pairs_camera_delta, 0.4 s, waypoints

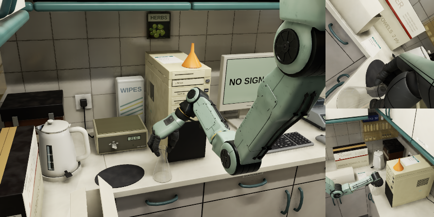R 1 172 1242, -11 80 58, -93 12 -35, 28, tips 20 33 148, 30 81 150, 8 80 150, -14 48 73. Camera 758, 1 -93 -38

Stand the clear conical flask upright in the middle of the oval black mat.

position x=+0 y=-5 z=-3 grip=-15 thumb thumb_x=+1 thumb_y=+12 thumb_z=-2 index index_x=-1 index_y=-7 index_z=-2 middle middle_x=+0 middle_y=-5 middle_z=-2 ring ring_x=+0 ring_y=+1 ring_z=-4
